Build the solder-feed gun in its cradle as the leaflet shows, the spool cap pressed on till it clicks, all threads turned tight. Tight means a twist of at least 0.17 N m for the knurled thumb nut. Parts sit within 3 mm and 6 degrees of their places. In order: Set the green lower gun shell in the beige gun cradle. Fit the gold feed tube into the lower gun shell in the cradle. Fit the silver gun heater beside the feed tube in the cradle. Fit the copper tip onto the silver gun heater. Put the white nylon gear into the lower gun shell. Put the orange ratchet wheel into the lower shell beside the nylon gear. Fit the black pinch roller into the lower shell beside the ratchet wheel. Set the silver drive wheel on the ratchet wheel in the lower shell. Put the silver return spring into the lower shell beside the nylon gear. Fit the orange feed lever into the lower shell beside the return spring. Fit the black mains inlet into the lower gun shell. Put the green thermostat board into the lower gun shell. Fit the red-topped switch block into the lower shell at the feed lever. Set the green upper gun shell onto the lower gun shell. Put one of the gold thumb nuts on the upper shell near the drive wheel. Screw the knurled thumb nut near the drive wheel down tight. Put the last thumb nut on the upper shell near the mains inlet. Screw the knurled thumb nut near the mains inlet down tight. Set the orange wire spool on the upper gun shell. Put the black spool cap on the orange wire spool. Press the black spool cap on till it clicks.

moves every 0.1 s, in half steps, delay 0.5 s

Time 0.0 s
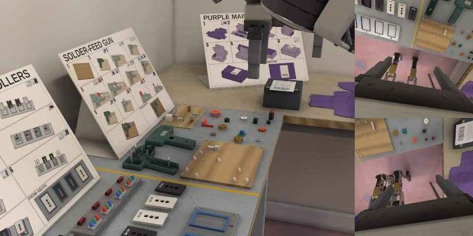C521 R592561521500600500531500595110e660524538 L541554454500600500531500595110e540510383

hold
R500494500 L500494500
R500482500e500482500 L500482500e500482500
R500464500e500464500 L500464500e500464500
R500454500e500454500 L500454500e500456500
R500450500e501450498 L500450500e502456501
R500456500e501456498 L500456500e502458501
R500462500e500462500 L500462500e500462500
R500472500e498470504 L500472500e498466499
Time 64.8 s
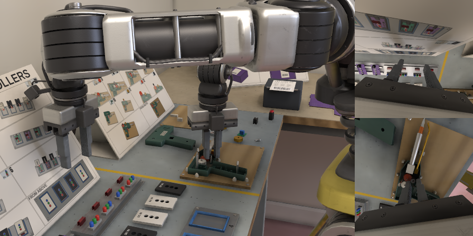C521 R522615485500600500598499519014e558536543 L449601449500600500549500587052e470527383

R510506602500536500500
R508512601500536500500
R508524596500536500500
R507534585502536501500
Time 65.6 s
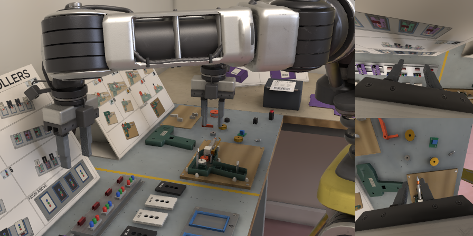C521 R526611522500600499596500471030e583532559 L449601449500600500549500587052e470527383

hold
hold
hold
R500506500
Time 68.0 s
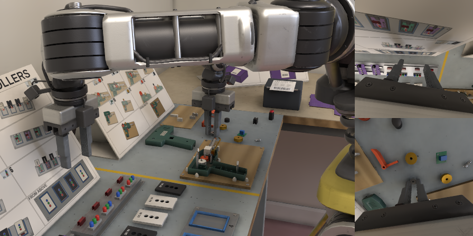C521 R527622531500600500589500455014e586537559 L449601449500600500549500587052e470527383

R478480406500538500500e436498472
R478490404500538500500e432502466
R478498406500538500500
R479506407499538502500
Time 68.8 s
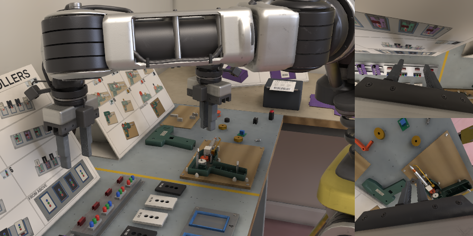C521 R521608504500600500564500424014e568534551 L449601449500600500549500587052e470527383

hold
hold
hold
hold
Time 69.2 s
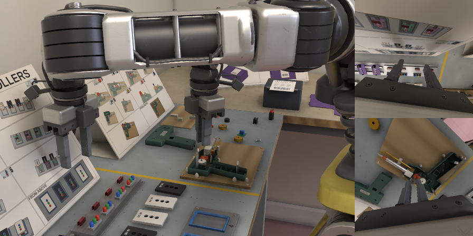C521 R517612488500600500543500410014e559539543 L449601449500600500549500587052e470527383

R499502502499502502500
R497504501
R500512500
R500518500
R500516500
R500512500
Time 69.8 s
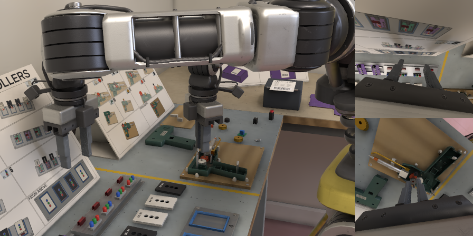C521 R517613487500600500540500408014e559539543 L449601449500600500549500587052e470527383

hold
R500502500
hold
hold
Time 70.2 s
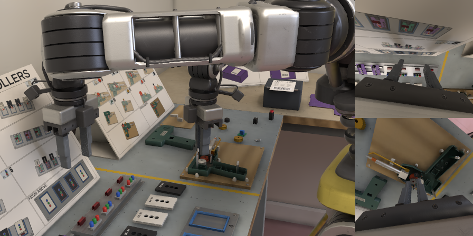C521 R517616487500600500539500408014e559541543 L449601449500600500549500587052e470527383

R500500500500500500510
R500500500500500500504
hold
hold
hold
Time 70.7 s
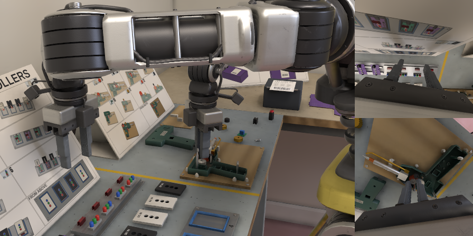C521 R517617487500600500539500408014e559542542 L449601449500600500549500587052e470527383

hold
hold
hold
hold
R500472500
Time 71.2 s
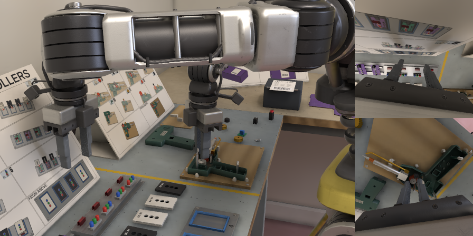C521 R517617487500600500539500408018e559542542 L449601449500600500549500587052e470527383

R502446501500498500500
R515446511500486500500
R529462522500474500500
R538480531500466500500
R543494535501464498511
R543500535501462498500
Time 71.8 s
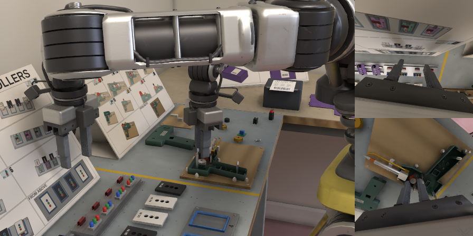C521 R516613487499600500539500408018e559539543 L449601449500600500549500587052e470527383

R543502535500462500500e546484530
R545504536500462500500
R546504534500462500500
R544506534500462500500
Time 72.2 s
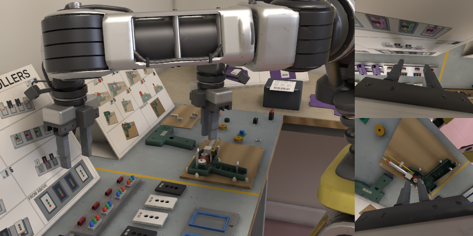C521 R523606492499600500557500418020e566534550 L449601449500600500549500587052e470527383

R543506535501462498500
R545508536501462498500
R545510536500462500500
R544510534500462500500
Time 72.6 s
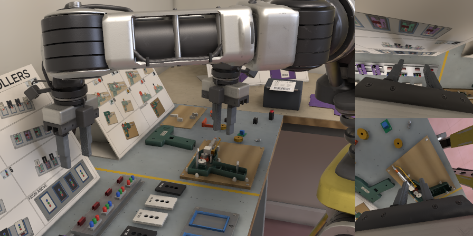C521 R533606500499600500579500438029e577531556 L449601449500600500549500587052e470527383

R542512533500462500500
R542518533500462500500
R540522532500462500500
R534524527501462498500e536498503
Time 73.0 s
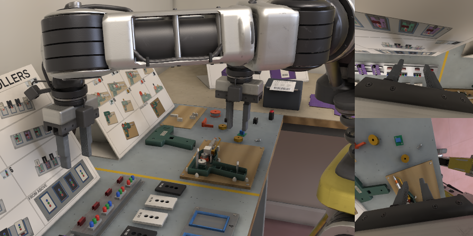C521 R543608508500600500593500464029e590530561 L449601449500600500549500587052e470527383

R526526521501464498500e523498502
R516528514500470500500e512506499
R508528506500476500500e500506500
R504518502500486500500
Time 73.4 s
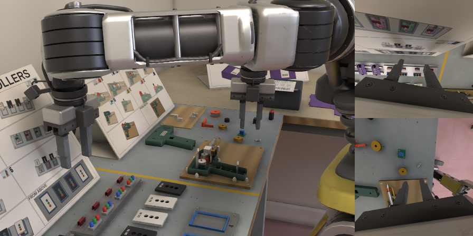C521 R552611516499600499600500492029e602530563 L449601449500600500549500587052e470527383

hold
hold
hold
hold
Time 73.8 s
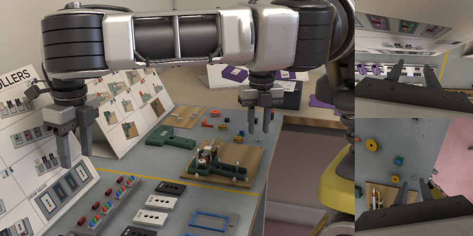C521 R557617520500600499599500517029e605531563 L449601449500600500549500587052e470527383

R499506502502496501500
R501512503502490501500
R502514501
R500512500
hold
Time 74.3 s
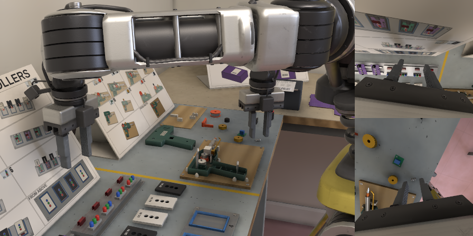C521 R558619520500600499598500521029e605531563 L449601449500600500549500587052e470527383

R500504500
R500502500500500500479
hold
hold
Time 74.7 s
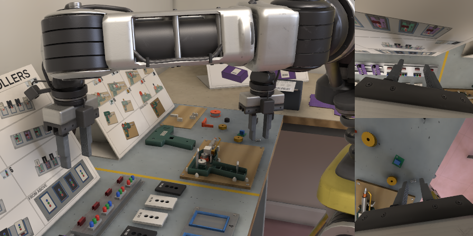C521 R558621520500600500597500526029e604532563 L449601449500600500549500587052e470527383

hold
hold
hold
R496474498500502500504
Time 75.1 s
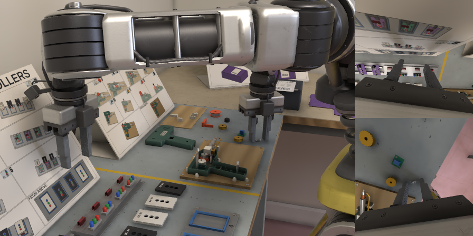C521 R558622520500600500597500526015e604532563 L449601449500600500549500587052e470527383

R491450491500506500500
R469448466500514500500
R446458442500522500500
R431470430501526498500e388498479
R427482424498526499500e385500468
R425490423499526502500e392508461
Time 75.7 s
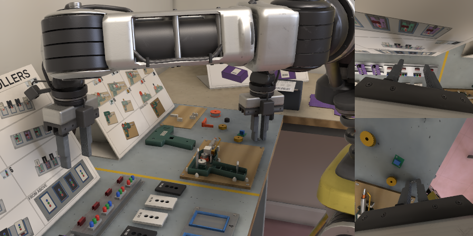C521 R557618520499600500597500524015e605530563 L449601449500600500549500587052e470527383

R427496424499526502500
R427500424500526500500
R427506424500528500500
R428514427499528502500
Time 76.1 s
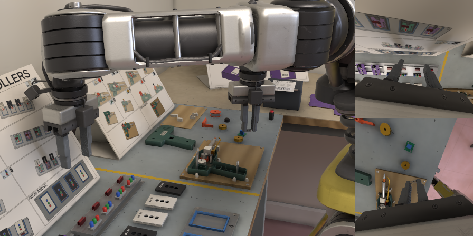C521 R545610507500600501600499508015e583529559 L449601449500600500549500587052e470527383

R435522432499524502500
R454530452499520502500
R474532475499516502500
R490522493
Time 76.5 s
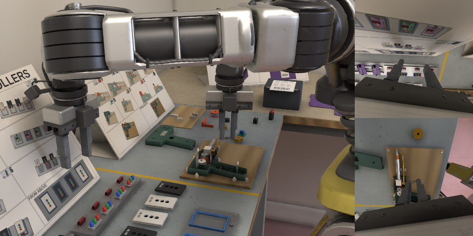C521 R529609490501600501599500487015e562534547 L449601449500600500549500587052e470527383

R498508499
R500500500500500500500
hold
hold
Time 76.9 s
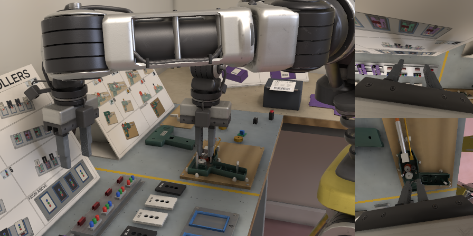C521 R516614477500600500595500470015e552540536 L449601449500600500549500587052e470527383

R501502503
R501504503
R502508501
R500510500
R500510500
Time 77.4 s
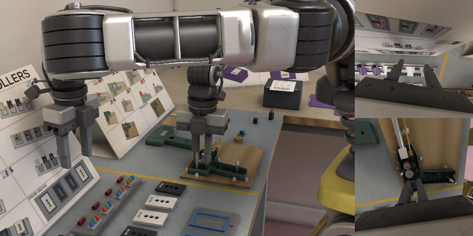C521 R516616477500600500595500468015e552540536 L449601449500600500549500587052e470527383

R500508500
hold
R500502500
hold
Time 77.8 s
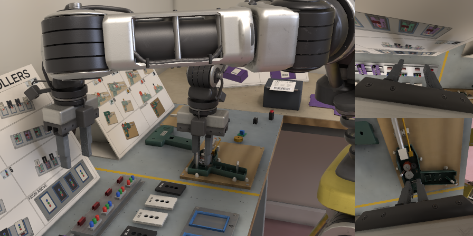C521 R516618477500600500595500468015e552541536 L449601449500600500549500587052e470527383

hold
R500500500500500500510
R500500500500500500503
hold
hold
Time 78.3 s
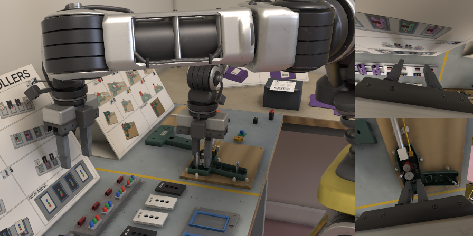C521 R516619477500600500595500468015e552542535 L449601449500600500549500587052e470527383

hold
hold
hold
R500472500
R501442503
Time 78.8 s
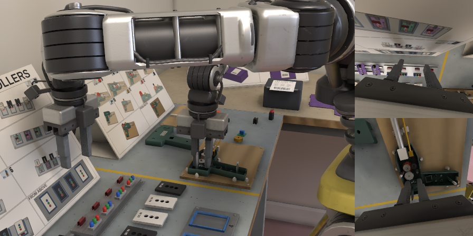C521 R516619477500600500595500468018e552542535 L449601449500600500549500587052e470527383

R501430521
R504434544
R507458571
R508484596500500500503
R509498608
R509502608e567488546
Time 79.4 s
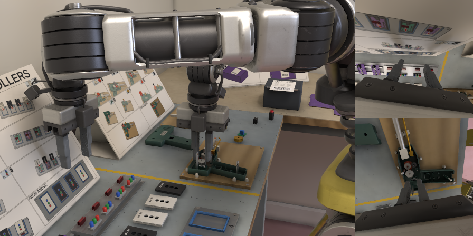C521 R516611478500600500595500468018e553536538 L449601449500600500549500587052e470527383

R509504608e564488538
R509506610500498500500e562494533
R509510608e560498528
R508510607
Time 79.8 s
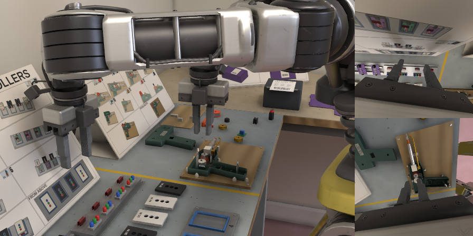C521 R517603495500600500595500468021e566531550 L449601449500600500549500587052e470527383

R508514607
R510522606
R508528601
R507536589
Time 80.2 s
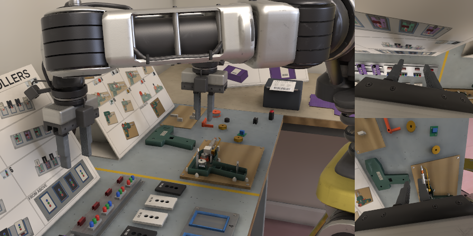C521 R520604519500600500595500469021e580530558 L449602449500600500549500587052e470527383

R504544557
R502544523
R500528504
hold
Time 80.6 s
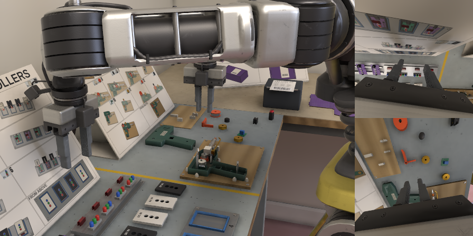C521 R522608543500600499595500469021e589531560 L449601449500600500549500587052e470526383

hold
hold
hold
R500508500
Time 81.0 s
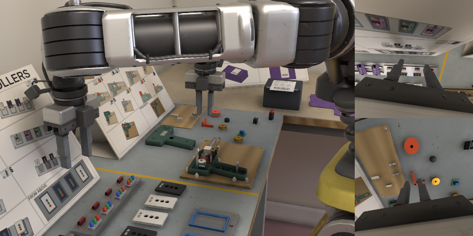C521 R523617553500600500595500469021e589535560 L449601449500600500549500587052e470526383

R503516499
R503516499
R500512500
R499508502500498500500
hold
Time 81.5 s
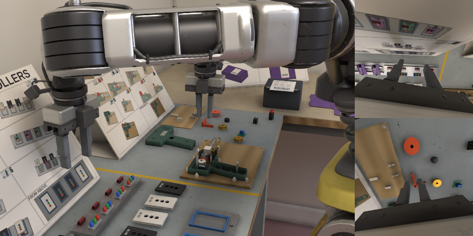C521 R522618553500600500595500469021e589536560 L449601449500600500549500587052e470526383

R500502500
hold
R500500500500500500479
hold
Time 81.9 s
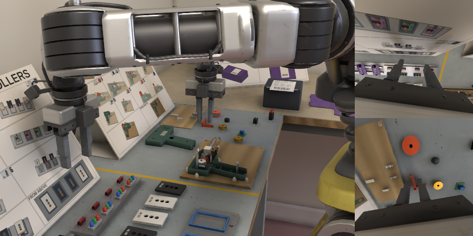C521 R523621553500600500595500469021e589537560 L449601449500600500549500587052e470526383

hold
hold
hold
hold
R501476498500504500500
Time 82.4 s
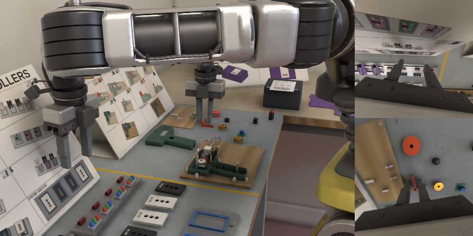C521 R523621553500600500595500470006e588537560 L449601449500600500549500587052e470526383

R501454494500510500500
R500452476500520500500
R501464454500532500500
R503474442500538500500
R503482437500538500500
R504486435500538500500
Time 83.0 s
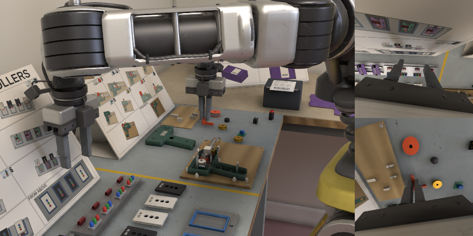C521 R523616553500600500594500466006e590535560 L449601449500600500549500587052e470526383

R502488435498538499500
R502492435498538499500
R504494434500538500500
R504496434500538500500
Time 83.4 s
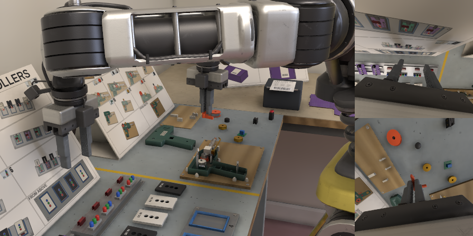C521 R523610541500600500582500443006e589533560 L449601449500600500549500587052e470526383

R504498435500540500500e470502488
R502498435498540499500e467502487
R503498433498538499500
R504500434500538500500
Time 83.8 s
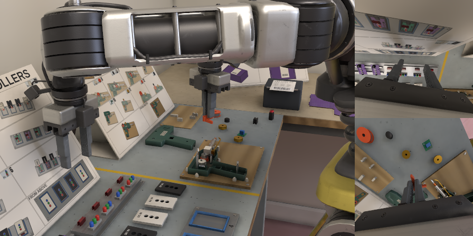C521 R524607526500600500562500422006e585533559 L449601449500600500549500587052e470526383

R504500435500538500500
R504502435500538500500
R502502435500538500500
R503504433500538500500
